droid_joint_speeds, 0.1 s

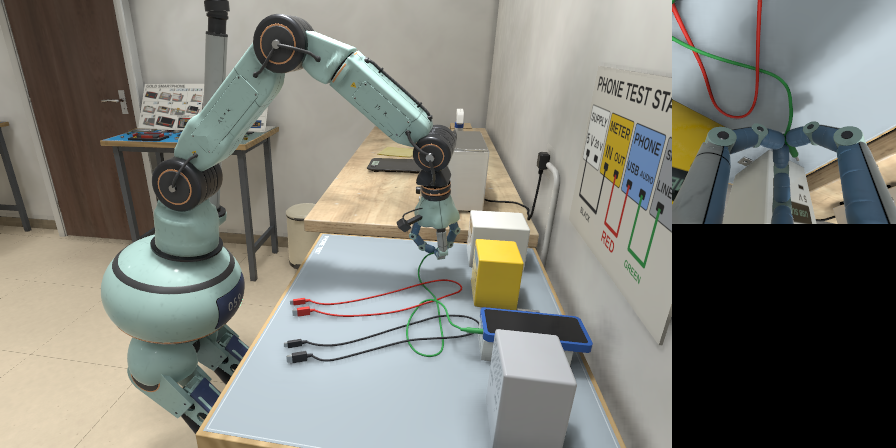R joints 0 26 94 14 46 -114, 525 46 49, 8 18 -98, -26 95 15, 4, tips 0 -8 131, 10 6 133, -9 1 132. Torso joints 214. Base. Camera 510 -870 489, -21 90 -38, 97 22 -2

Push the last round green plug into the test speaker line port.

[0.49, -0.15, 0.10, 0.25, -0.03, 0.04, 1.00, 0.000, 0.000, 0.000, 0.000, 0.000, 0.000, 0.000, 0.000, 0.000, 0.000, 0.000, 0.000, 0.00]
